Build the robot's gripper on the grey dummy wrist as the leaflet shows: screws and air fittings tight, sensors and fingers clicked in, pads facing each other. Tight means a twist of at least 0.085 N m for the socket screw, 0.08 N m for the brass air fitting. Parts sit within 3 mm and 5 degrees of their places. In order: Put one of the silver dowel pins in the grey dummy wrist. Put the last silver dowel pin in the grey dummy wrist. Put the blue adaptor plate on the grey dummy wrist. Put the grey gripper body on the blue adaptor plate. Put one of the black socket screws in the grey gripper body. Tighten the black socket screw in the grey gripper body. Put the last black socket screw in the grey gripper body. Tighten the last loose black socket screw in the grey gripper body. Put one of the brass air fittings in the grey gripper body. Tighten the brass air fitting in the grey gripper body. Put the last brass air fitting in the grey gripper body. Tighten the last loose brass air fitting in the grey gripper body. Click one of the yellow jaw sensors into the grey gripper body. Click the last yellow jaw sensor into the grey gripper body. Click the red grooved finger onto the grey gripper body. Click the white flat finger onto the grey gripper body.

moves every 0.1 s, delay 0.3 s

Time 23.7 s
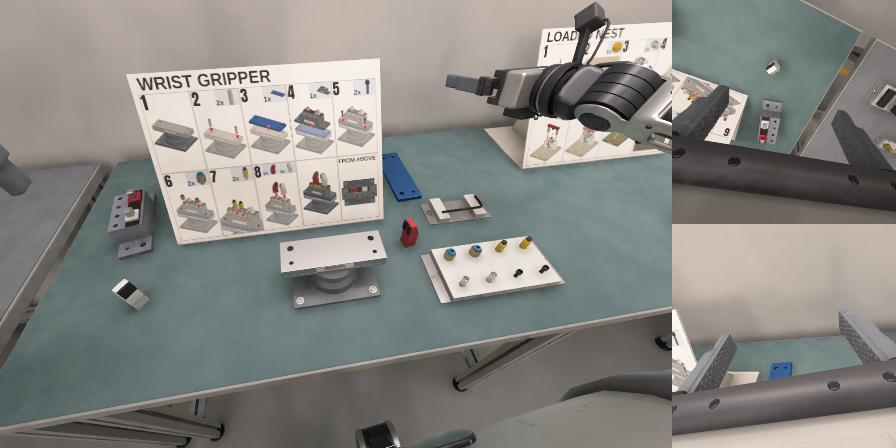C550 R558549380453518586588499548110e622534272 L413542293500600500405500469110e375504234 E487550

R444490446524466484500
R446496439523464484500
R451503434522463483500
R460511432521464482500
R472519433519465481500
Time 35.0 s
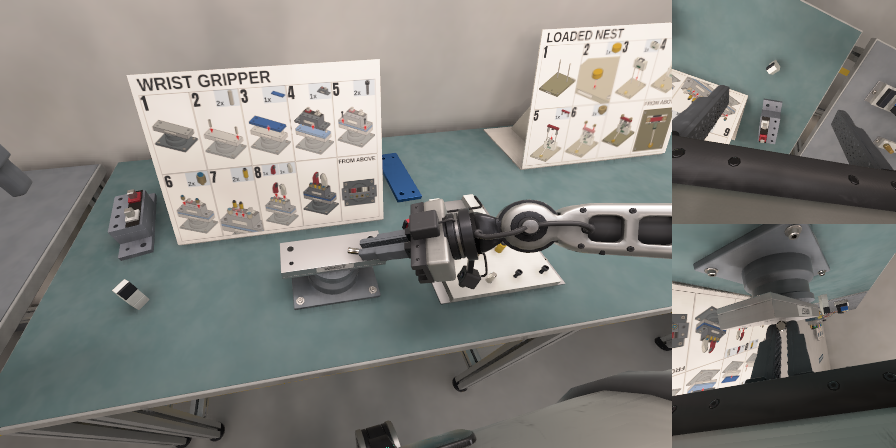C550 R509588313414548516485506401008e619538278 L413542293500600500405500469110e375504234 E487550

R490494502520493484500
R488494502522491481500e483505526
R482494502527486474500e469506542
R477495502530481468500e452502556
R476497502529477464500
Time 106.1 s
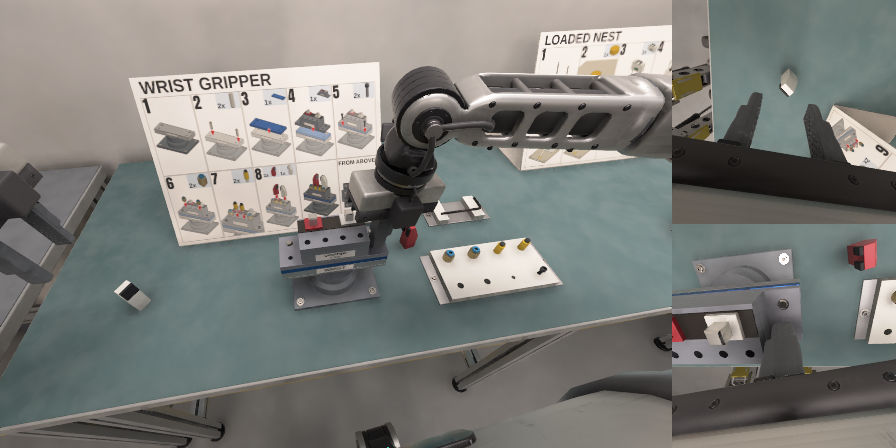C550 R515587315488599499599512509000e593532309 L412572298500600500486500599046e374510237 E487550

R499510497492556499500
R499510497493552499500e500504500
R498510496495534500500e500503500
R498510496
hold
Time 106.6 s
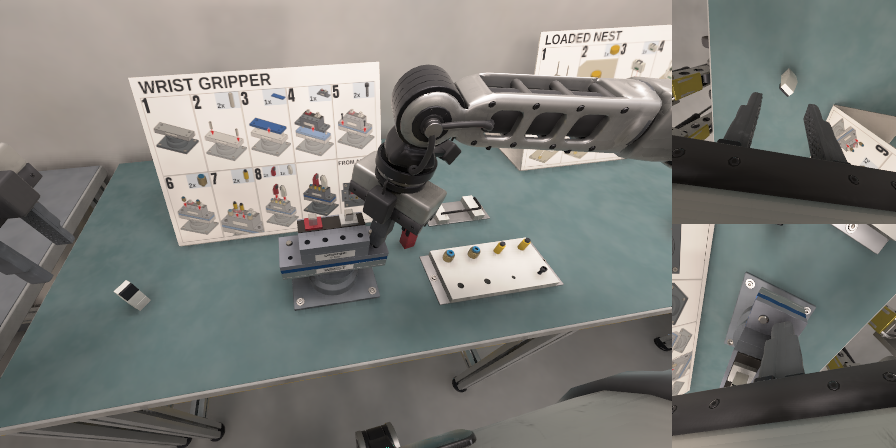C550 R515587316489599500561506421000e593534309 L412572298500600500486500599046e374510236 E487550

hold
R498511496499507494500
R498513496499515489500
R499514497498527491500
R498515497498538497500
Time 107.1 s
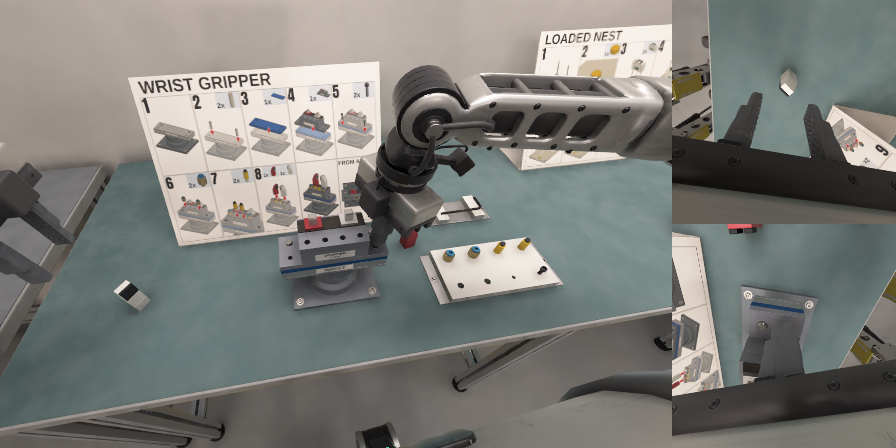C550 R515587316492600501549505413000e591533310 L412571298500600500486500599046e374510237 E487550

R498516497498545500500
R497516498499543501500
R497516499499528501500
hold
hold
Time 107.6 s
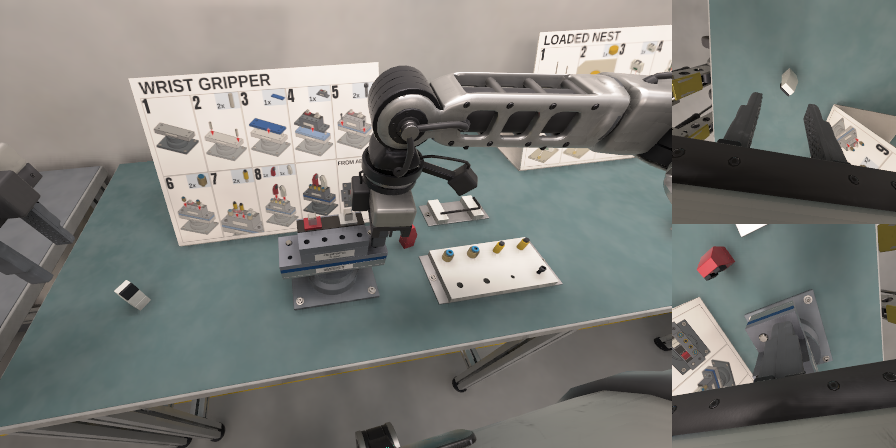C550 R515587316500600501488501401000e587534313 L412571298500600500486500599046e373510237 E487550

R497516500499502500500
hold
hold
R497507500
R497499500e499496501
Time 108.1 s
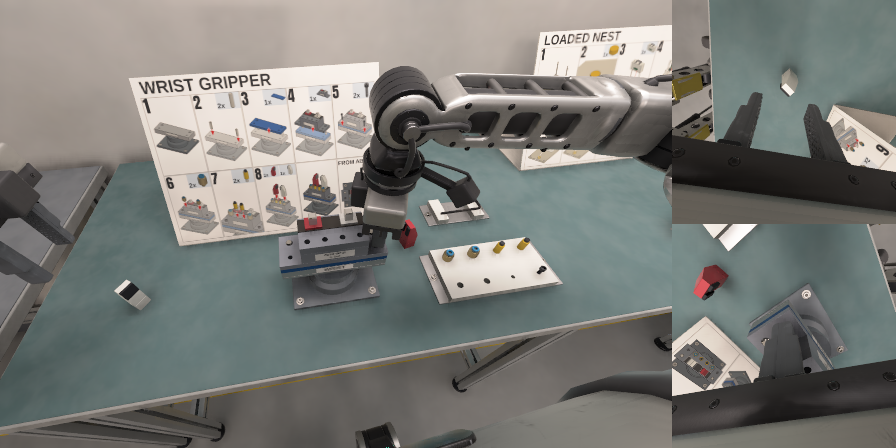C550 R516587316500600501478501402000e587534313 L412571298500600500486500599046e374510237 E487550

R496489500
R500479500
R515474499500498500500
R532476500500496500500
R548489500500495500500
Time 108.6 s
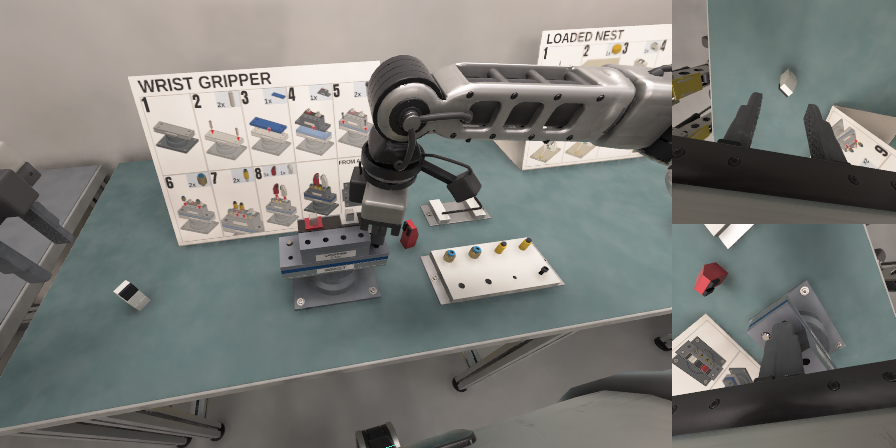C550 R515582315500600500478500403000e587531312 L412571298500600500486500599046e374510236 E487550

R558503499500493500528
R562512498500492500500
R562515499500493500500
R562517499499493500500
R562518499500492499500
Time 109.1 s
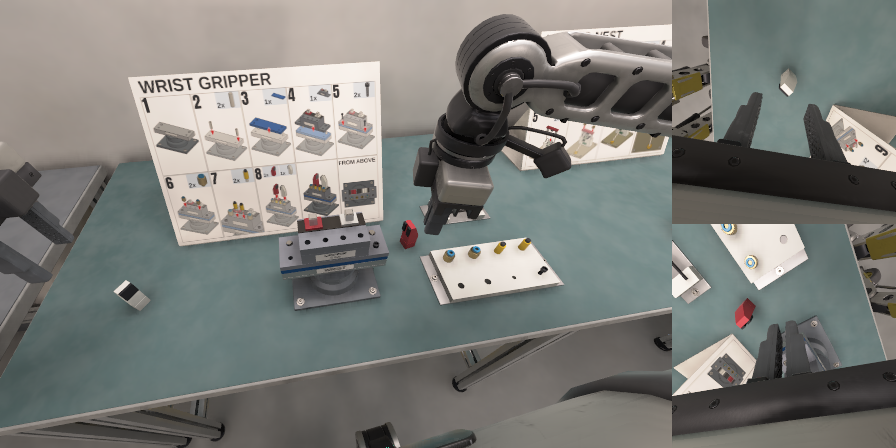C550 R540578315500600501489501401028e610529294 L412571298500600500486500599046e374510236 E487550

R561520499500492499500
R559521499500493499500
R555523499500493500500
R549523499500493500500e507496468
R535519500500495500500
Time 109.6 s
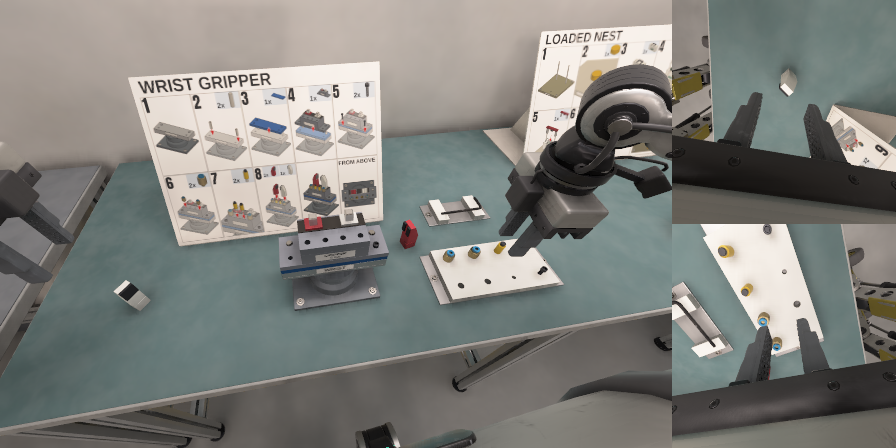C550 R573588314500600500502500400028e625527264 L412571298500600500486500599046e374510236 E487550

R521514500500497499500
R510510500
R503507500
hold
R500501500
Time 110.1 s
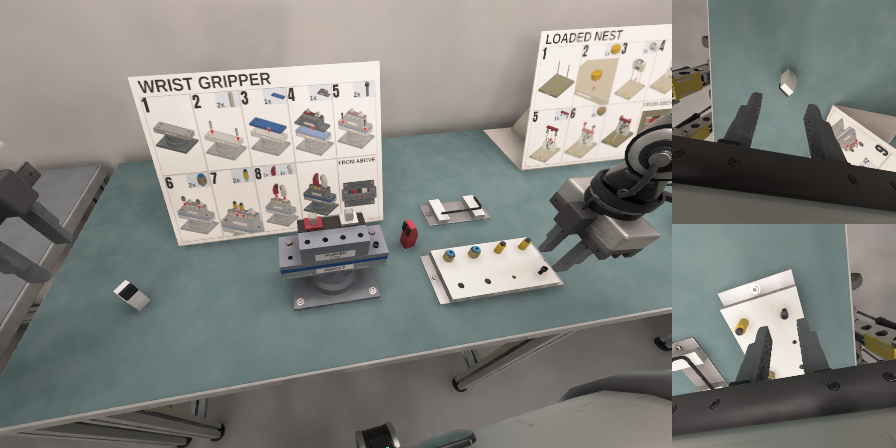C550 R590597314500600500510500400028e627525254 L412571297500600500486500599046e374510236 E487550

hold
hold
R500508500
R500515499500501501500
R500515499
R500511500
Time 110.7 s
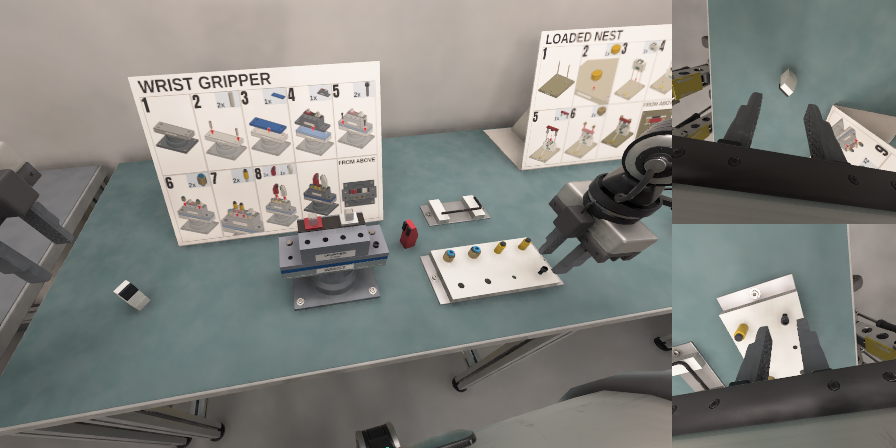C550 R590599314500600500510500400028e627526255 L412571298500600500486500599046e374510236 E487550

R500506500
R500503500501500500472
hold
hold
hold
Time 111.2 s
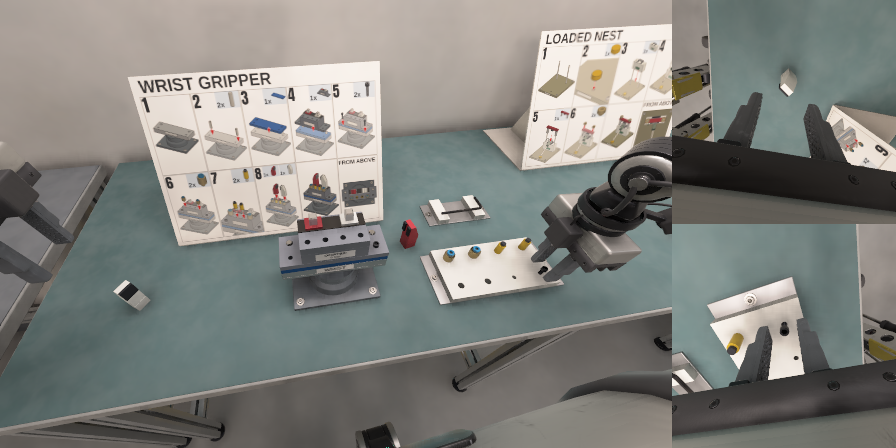C550 R590604314499600500509500400017e627526256 L412571297500600500486500599046e374510236 E487550

R500498500
R500491500
R498481500
R489468499499498500500
R477460499499497500500
R465458499500496500500
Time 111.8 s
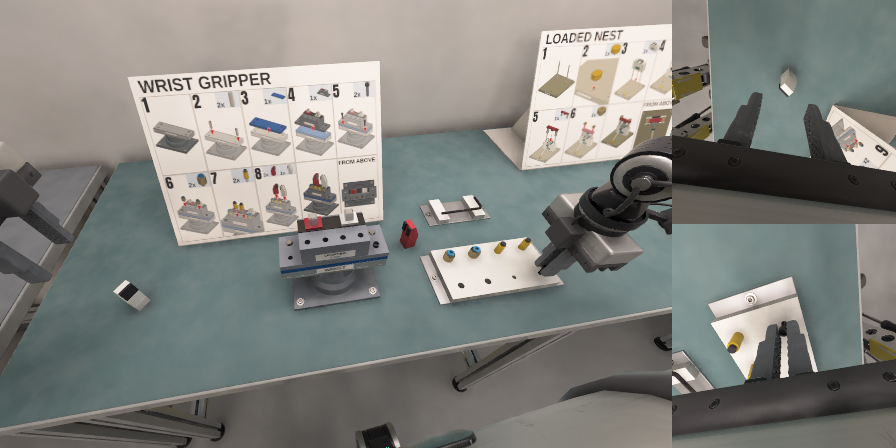C550 R590600314499600501509501400009e627525254 L412571297500600500486500599046e374510236 E487550

R457460498500496500500
R452463498499496500500
R450465498499496500500
R448467498500496500500
R447469498500496500500e476496554 Le500499500
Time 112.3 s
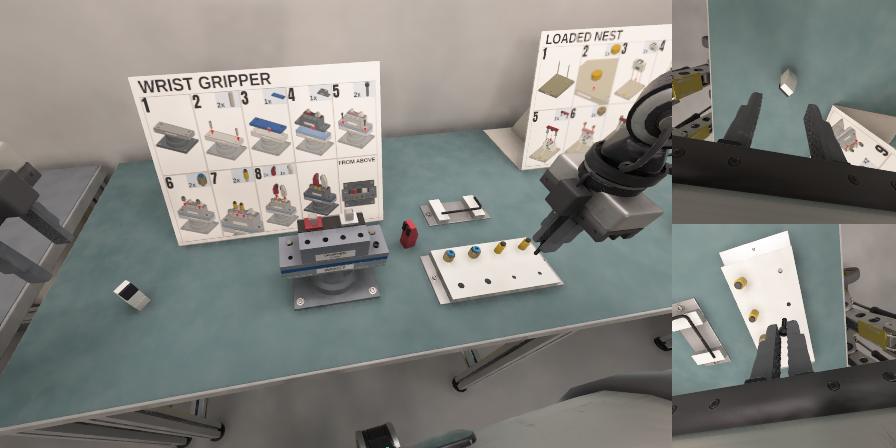C550 R574581313500600501515501401009e625527264 L412571298500600500486500599046e374510236 E487550

R447471498500496500500e469491555
R446473498500496500500e463489554
R445476498499496501500e457486550
R444477498500496501500e451485546
R443480498500496501500e448484540
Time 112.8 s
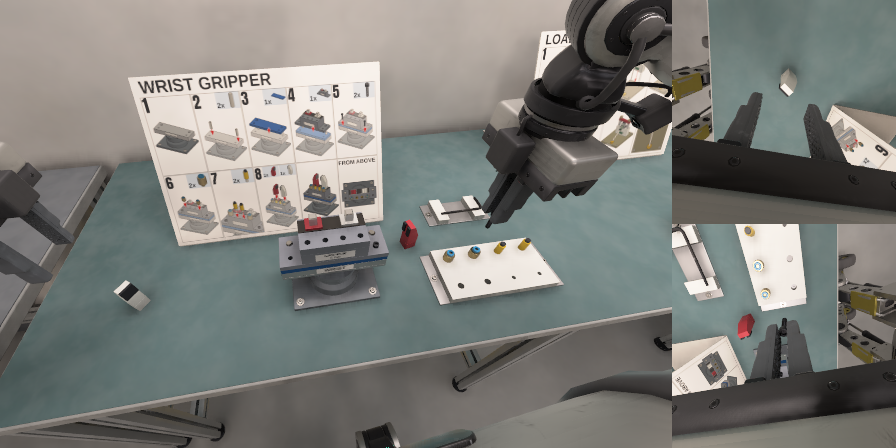C550 R546564312500600501522501402009e610524293 L412572298500600500486500599046e374509236 E487550

R442483497500496501500e446477532
R441488497500496500500e444476526
R440493498500496500500e443482521
R441502498500496501500
R443512498500496501500
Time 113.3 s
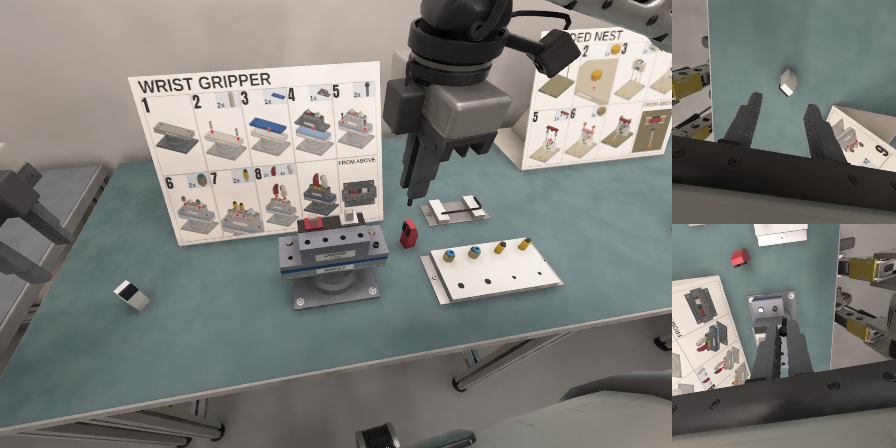C550 R515553310500600500529500404009e582514313 L412572297500600500486500599046e374509236 E487550

R450527498500496501500
R460541499500496501500
R475547500501496501500
R487546500501496501500
R495536500
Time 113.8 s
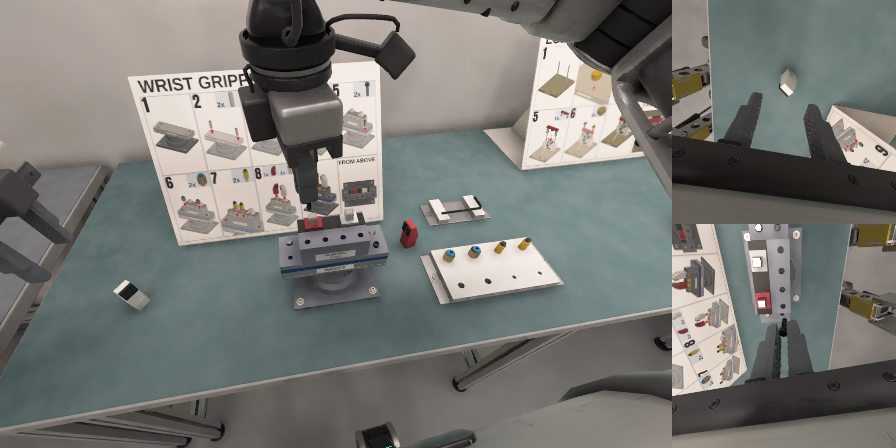C550 R486559309501600500536499407009e555515320 L412571298500600500486500599046e374509236 E487550

R499523500
R500513501
R500507500
R501503500
R501501500
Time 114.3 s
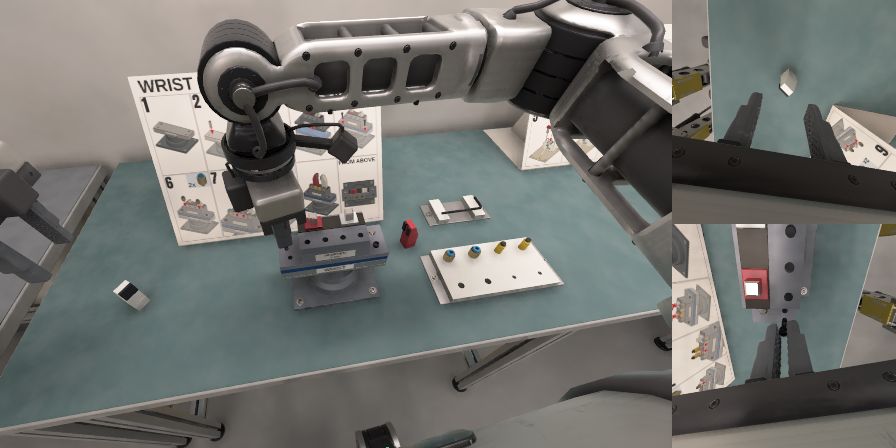C550 R481578309500600500540500408009e552524321 L412571298500600500486500599046e374509236 E487550

hold
hold
R501503500501499501500
R501506500503499502500
R501507500
R501506500
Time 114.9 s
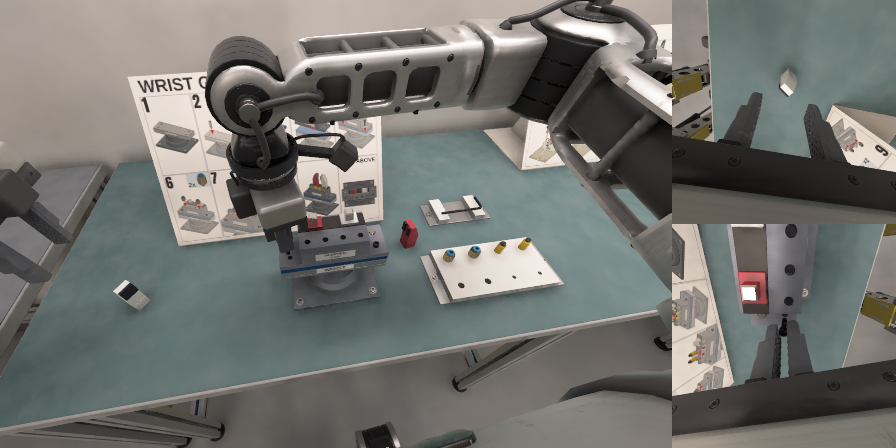C550 R481579309500600501540501408009e552524321 L412571297500600500486500599046e374509236 E487550

R500505500
R500505500
hold
hold
hold
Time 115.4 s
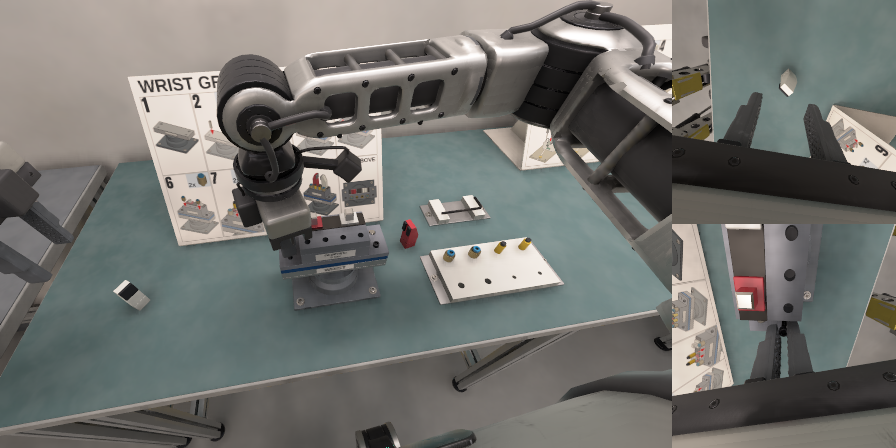C550 R481582309498600503541504409009e553526321 L412571297500600500486500599046e374509236 E487550

R500503500
R500506501
R500508500
R500508500
R500506500498500499500
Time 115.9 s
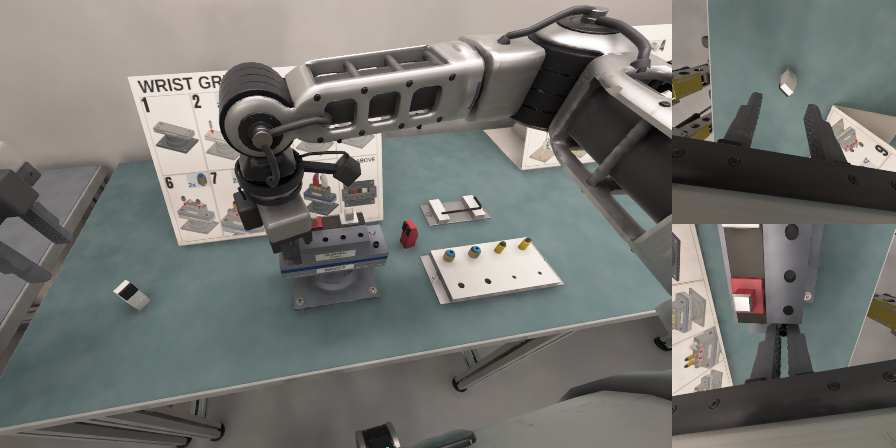C550 R481584309498600503541504409009e553527321 L412571298500600500486500599046e374509236 E487550

R500504500497502498500
R500503500498514499500
R500501501499528500500
R500501501499534500500
R500501501500533500500
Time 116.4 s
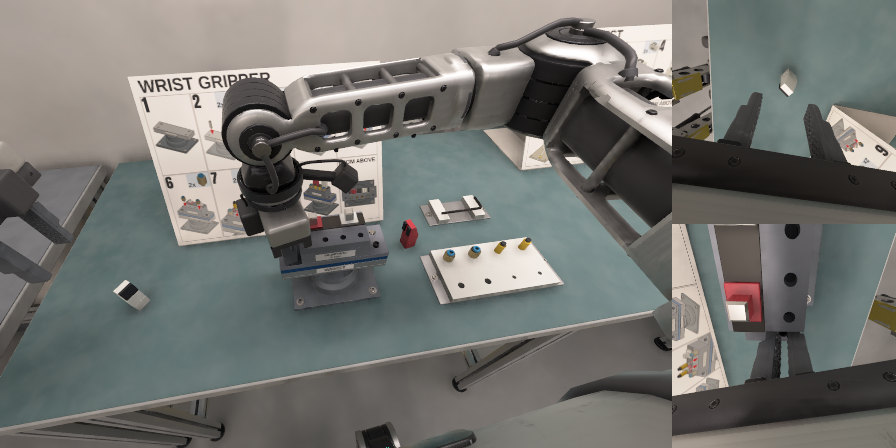C550 R481587309500600501533501406009e552528321 L412571298500600500486500599046e374509236 E487550

R500501501500521500500
R500501501500508500500
hold
hold
R500501501500500500514
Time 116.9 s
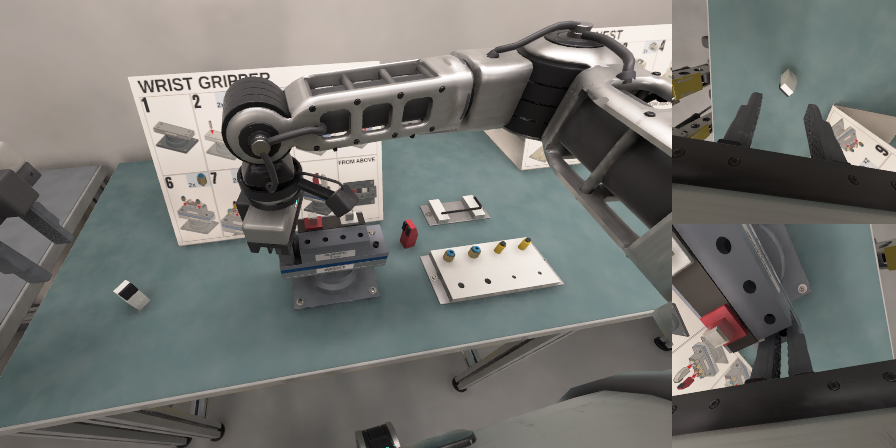C550 R481587309500600500490500401009e552529321 L412571298500600500486500599046e374509236 E487550

R500501501500500500505e499496500
hold
hold
R500497499
R500491499
R500490500500500497500
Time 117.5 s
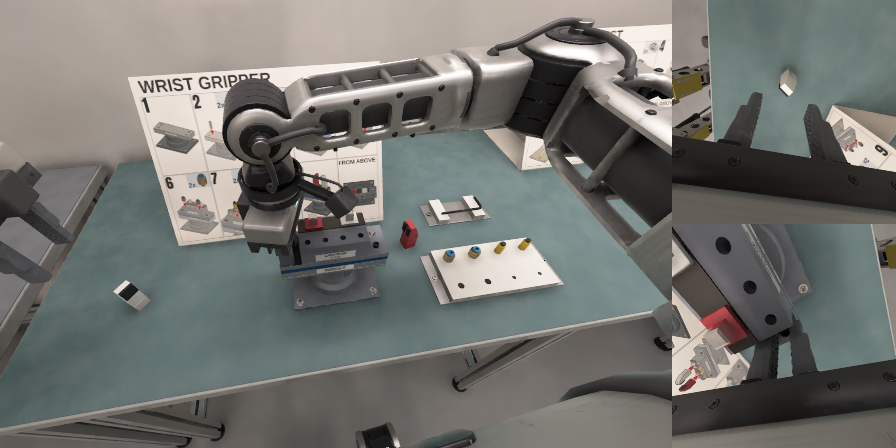C550 R481587309500600500490500401014e552528321 L412572298500600500486500599046e374509236 E487550

R501495500502500491500
R502499500502500489486
hold
R501500500
hold
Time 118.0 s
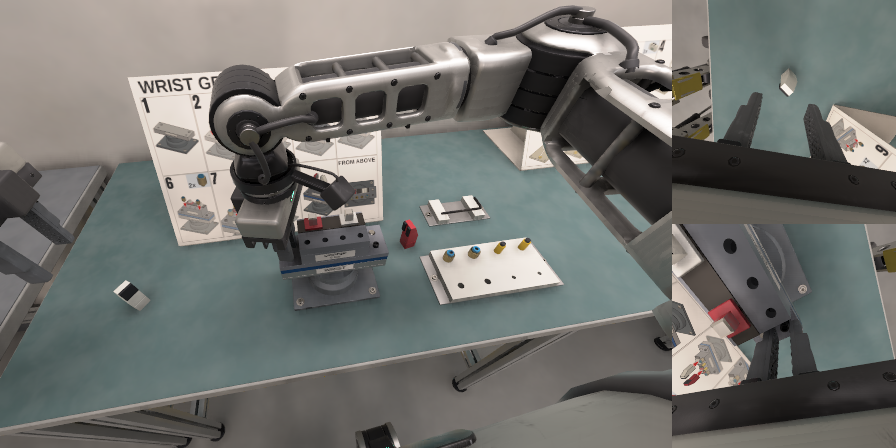C550 R481584309510600502490502401012e547525321 L412572297500600500486500599046e374509236 E487550

R499504499
R499510500
R500511500501512500500
R500509500504535500500
R501509500505551500500
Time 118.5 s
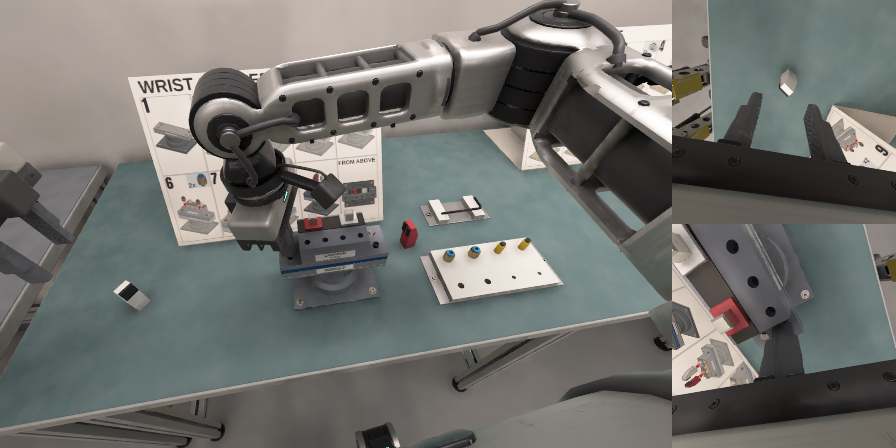C550 R481585309511599502490503401000e546526321 L412572298500600500486500599046e374509236 E487550

R501509500506556501500
R501509500506556501500
R501509500506556501500
R501509500506557500500
R501509500506557500500
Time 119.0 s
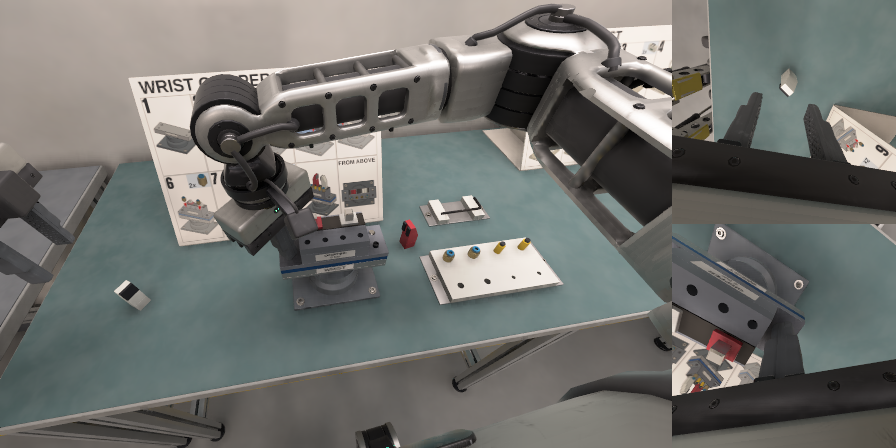C550 R481586309510599502425509434000e546526321 L412572298500600500486500599046e374510237 E487550

R501509500505557501500
R501509500506557501500
R501509500506557500500
R501509500506556500500
R501509500504544501500
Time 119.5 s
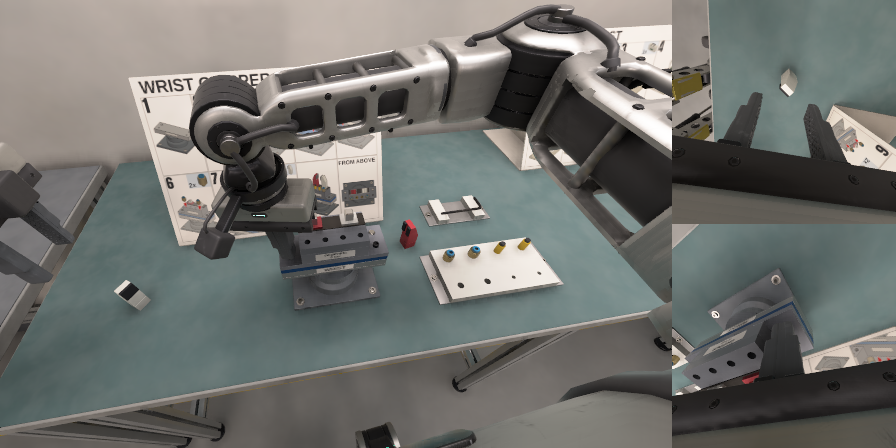C550 R481586309510599502410508542000e546526321 L412572298500600500486500599046e374510237 E487550

R501509500502522500500
hold
hold
R501503500499501500500
R501498500499497500500
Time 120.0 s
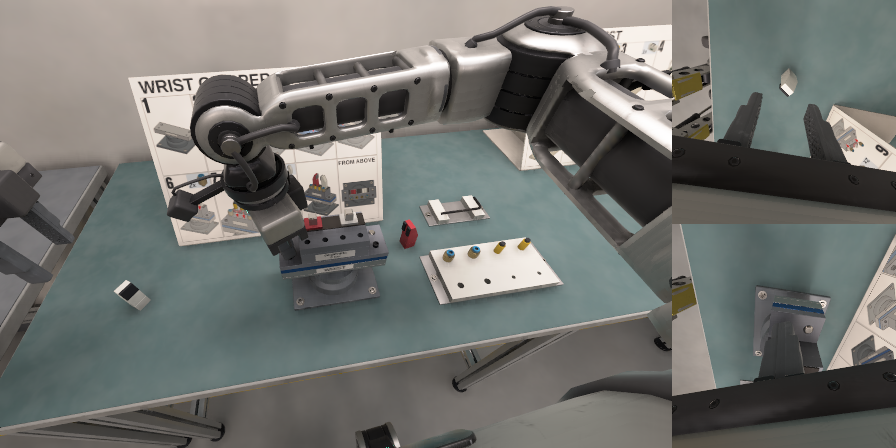C550 R481586309511599502449503586000e546526321 L412571298500600500486500599046e374510236 E487550

R501497500497476499500
R500498500495454499500
R500500500493444499500
R500500500493442499500e501496500
R500500500494441499500
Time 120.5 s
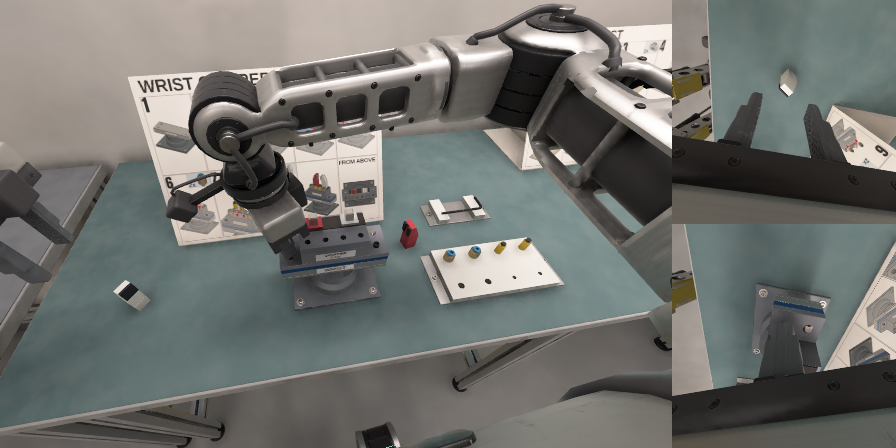C550 R481585309511599502431507572000e546526321 L412571298500600500486500599046e374509236 E487550

R500500500494441499500
R500500500493441499500
R500500500493441499500
R500500500493442499500
R500500500493442499500
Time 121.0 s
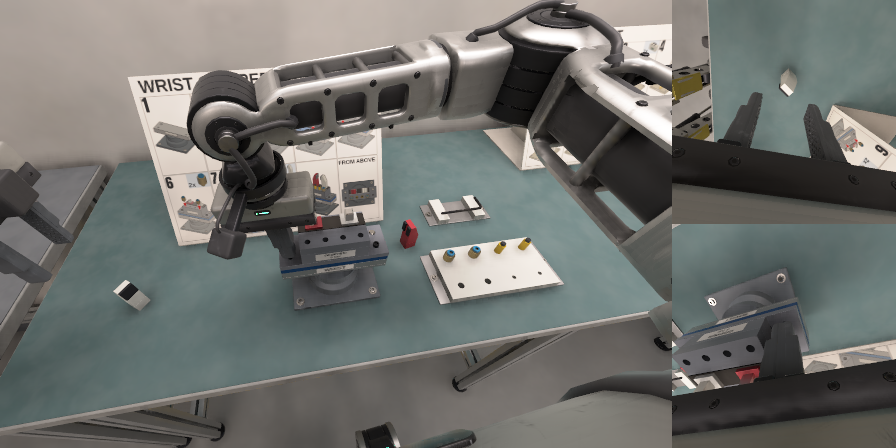C550 R481585309511599502405512472000e546525321 L412571298500600500486500599046e374509236 E487550

R500501500493441499500
R500501500493441500500
R500500500494442500500
R500500500494442499500
R500500500494441499500
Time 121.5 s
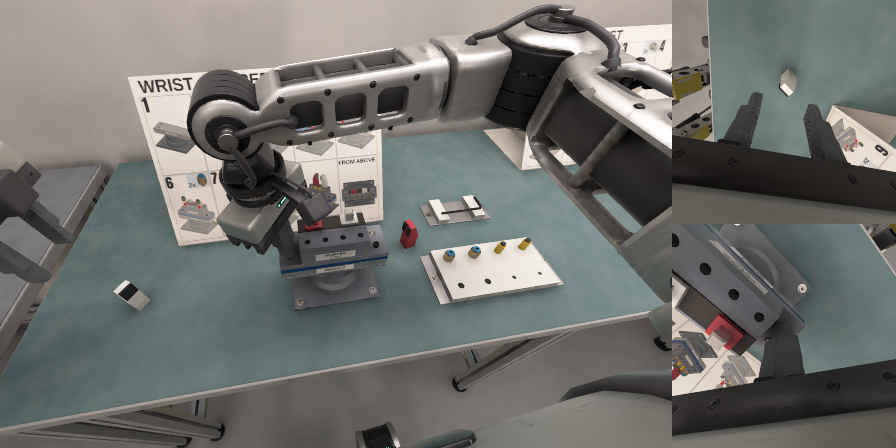C550 R481585309511599501481504402000e546526321 L412571298500600500486500599046e374509236 E487550

R500500500493441499500
R500500501493442499500
R500500500493442499500
R500500500494441499500
R500500500494441499500
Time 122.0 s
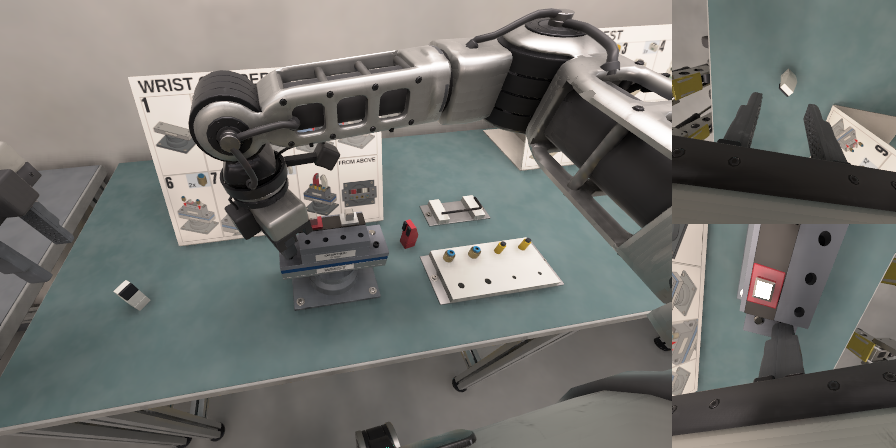C550 R482585309511599502578492438000e547527321 L412571298500600500486500599046e374509236 E487550

R500500500493441499500
R500500500493442499500
R500500500493442499500
R500501500494441499500
R500501500494441499500
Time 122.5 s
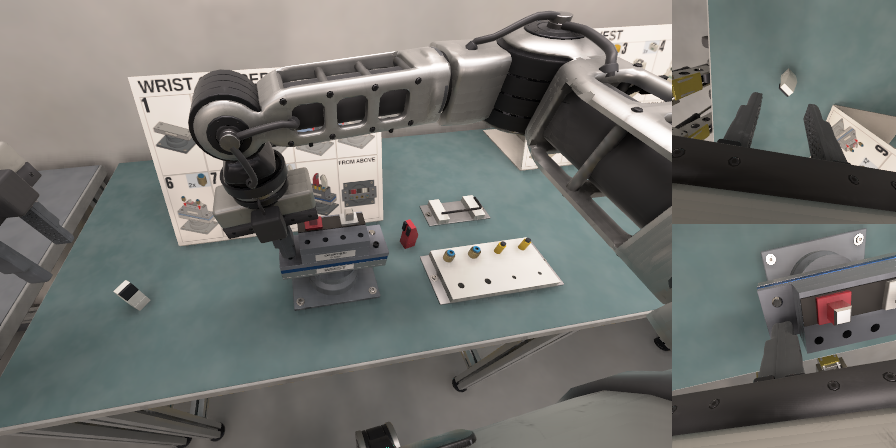C550 R481585309511599501591489541000e547527321 L412571297500600500486500599046e374509236 E487550

R500501500494445499500
R500505500496466499500
R500509500499491500500
R500509499502522500500
R500509499505546500500
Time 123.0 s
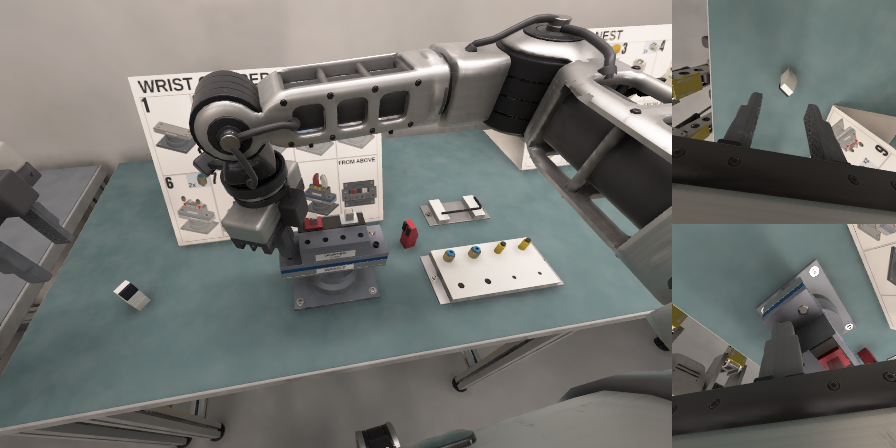C550 R482585309511599502512497599000e547528321 L412571298500600500486500599046e374509236 E487550

R500509500506557501500
R500509500506560501500e500502500
R500509500506560501500
R500509500506560501500
R500509500506560501500
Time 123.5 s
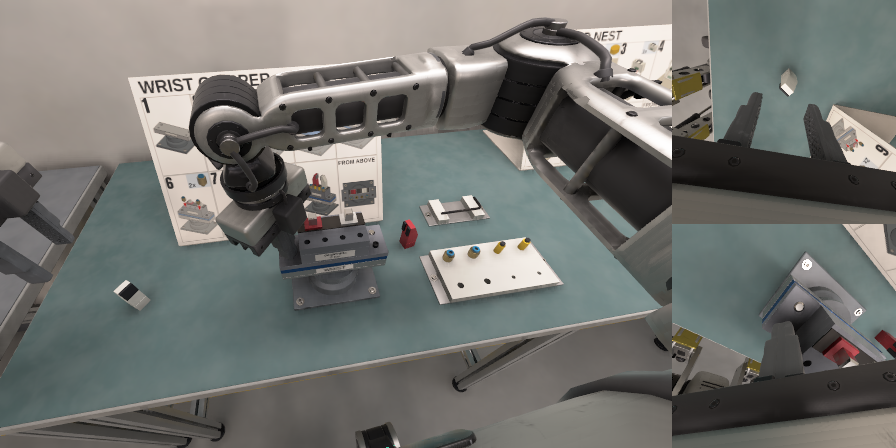C550 R481586310511599502566491574000e546528321 L412571298500600500486500599046e374509237 E487550

R500509500506560501500
R500509501506560501500
R500509501507560501500
R500509501507560501500
R500509501506560501500
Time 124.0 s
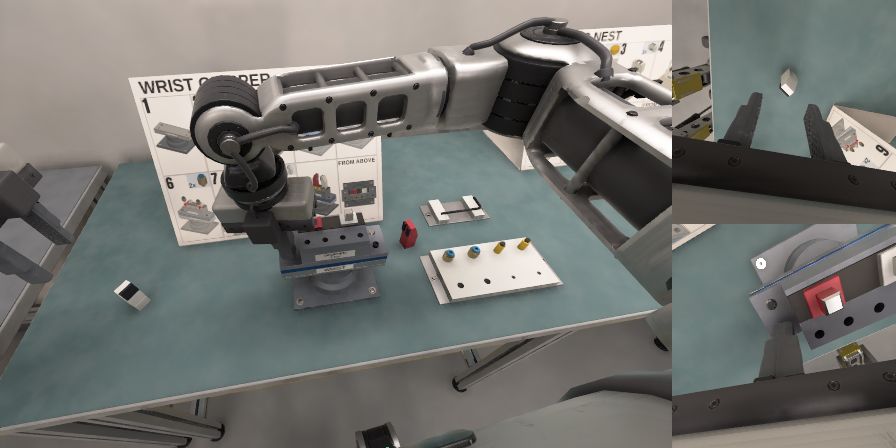C550 R481586309511599502596490474000e546529321 L412572298500600500486500599046e374510237 E487550

R500509501506560501500
R501509501507560501500
R501509501507560501500
R501509501506560501500
R501509501506560500500
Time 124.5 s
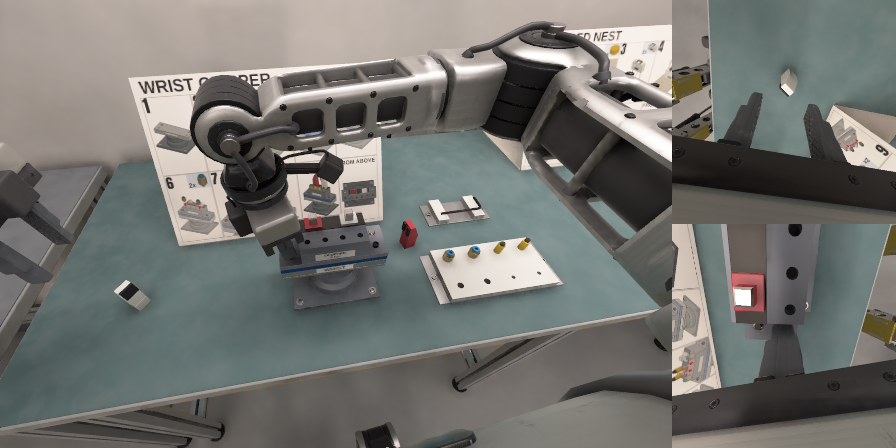C550 R481586309511599502522499402000e546529321 L412572298500600500486500599046e374510237 E487550

R501509500506560500500
R501509500506560500500
R501509500506560501500e501503500
R501509500506560501500e501502500
R501509500506560500500
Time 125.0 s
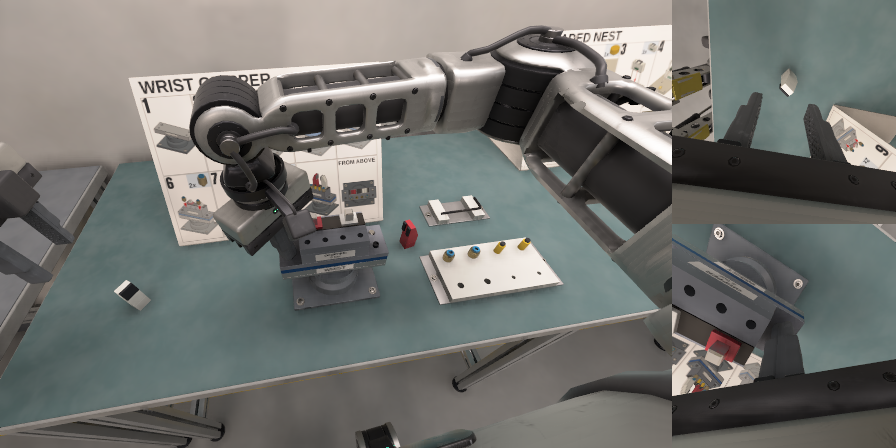C550 R481586309511599502424509436000e546530321 L412572298500600500486500599046e374510237 E487550

R501509500506560500500
R501509500506560500500
R501509499506560501500
R501509499506556501500
R501509499504535500500
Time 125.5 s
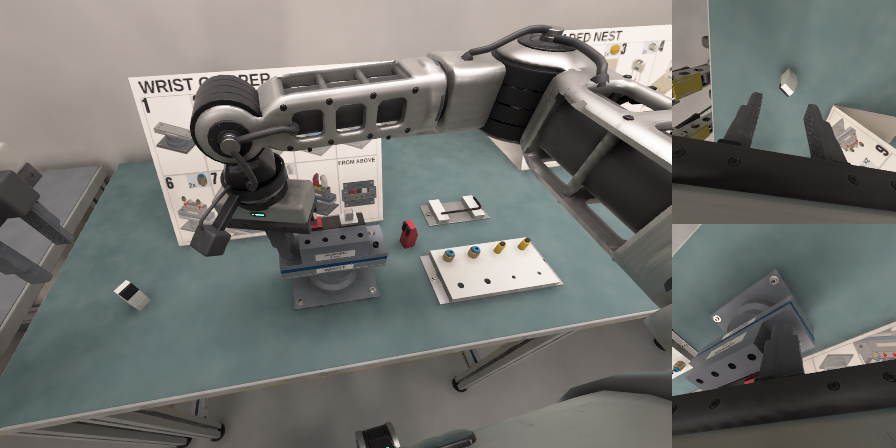C550 R481586310511599502408509539000e546530321 L412571298500600500486500599046e374510236 E487550

R501509499501514499500
hold
hold
R501503499
R501499500499496500500
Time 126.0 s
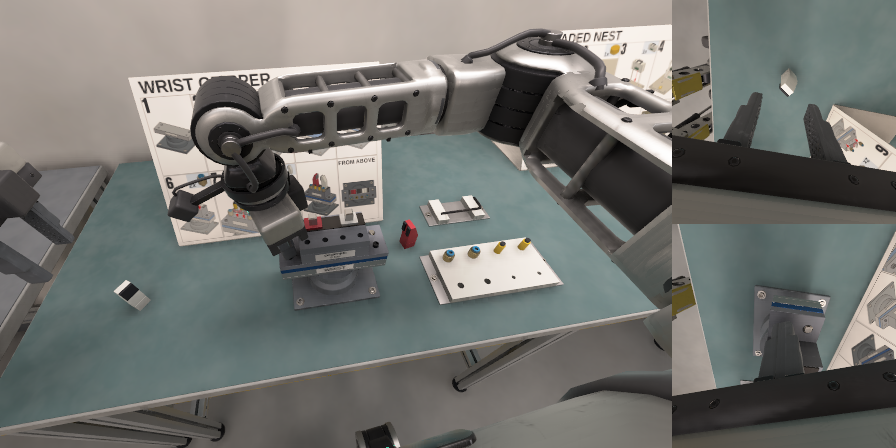C550 R481586310511599502450503586000e546530321 L412571298500600500486500599046e374509236 E487550

R501498500497476499500
R500498500495455499500
R500499499493444499500
R500500500493442499500
R500500500493442499500
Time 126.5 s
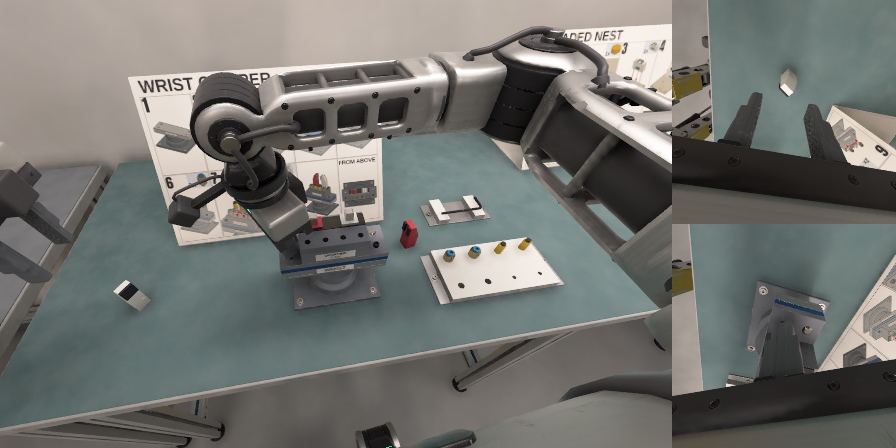C550 R481585309511599502417508556000e546530321 L412571298500600500486500599046e374509236 E487550

R500500500494441499500
R500500500494441499500
R500501500493441499500
R500501500493442499500
R500500500493442500500
